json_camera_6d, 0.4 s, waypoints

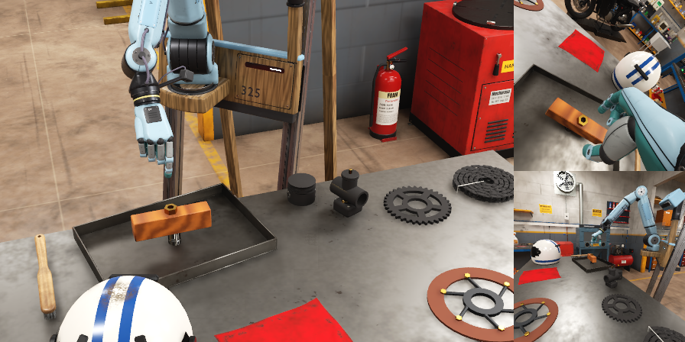R -210 -16 1581, 1 86 52, 33 48 -81, 40, tips 15 9 124, 15 84 126, 6 44 74, -10 40 63, -21 39 59. Camera 998, -1 -86 -52
{"arm": {"position": [-0.210, -0.016, 1.581], "rotation": [0.943, -0.176, 0.282, 0.333, 0.485, -0.809], "gripper": 0.040, "thumb": [0.015, 0.009, 0.124], "index": [0.015, 0.084, 0.126], "middle": [0.006, 0.044, 0.074], "ring": [-0.010, 0.040, 0.063], "little": [-0.021, 0.039, 0.059]}}

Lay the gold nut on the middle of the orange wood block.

{"arm": {"position": [-0.214, -0.031, 1.585], "rotation": [0.943, -0.178, 0.282, 0.334, 0.488, -0.807], "gripper": 0.039, "thumb": [0.015, 0.009, 0.124], "index": [0.015, 0.083, 0.126], "middle": [0.006, 0.044, 0.074], "ring": [-0.010, 0.040, 0.065], "little": [-0.021, 0.039, 0.059]}}
